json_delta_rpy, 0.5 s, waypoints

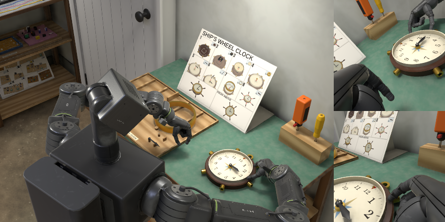R 576 -188 833, -12 66 -74, 98 20 1, 39, tips 16 4 104, 15 76 106, 5 37 61, -8 34 54, -17 33 49. L 515 86 871, -18 -21 -96, -82 57 3, 9, tips 13 -24 104, 12 -55 106, 5 -37 62, -8 -34 55, -18 -33 50. Base. Camera -530 -652 2054, 61 48 -63, 61 -79 -1

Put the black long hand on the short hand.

{"right": {"position": {"x": -1.0, "y": 1.8, "z": -5.9}, "rotation": {"roll": -0.3, "pitch": 0.5, "yaw": 0.3}, "grip": 0.50, "thumb": {"thumb_x": -3.5, "thumb_y": 0.1, "thumb_z": 0.0}, "index": {"index_x": -1.6, "index_y": 1.3, "index_z": -0.2}, "middle": {"middle_x": 0.0, "middle_y": 0.0, "middle_z": -0.1}, "ring": {"ring_x": -0.1, "ring_y": 0.1, "ring_z": 0.5}, "little": {"little_x": 0.2, "little_y": 0.0, "little_z": 0.4}}, "left": {"position": {"x": -20.5, "y": 123.2, "z": -6.4}, "rotation": {"roll": -7.3, "pitch": 3.4, "yaw": -10.0}, "grip": 0.12, "thumb": {"thumb_x": -0.5, "thumb_y": 0.0, "thumb_z": 0.8}, "index": {"index_x": 0.4, "index_y": 0.8, "index_z": -0.3}, "middle": {"middle_x": -0.1, "middle_y": -0.1, "middle_z": 0.2}, "ring": {"ring_x": 0.0, "ring_y": 0.0, "ring_z": 0.1}, "little": {"little_x": 0.2, "little_y": 0.0, "little_z": 0.1}}, "base": {"forward": 0.0, "left": 0.1, "turn_left": 0.0}}
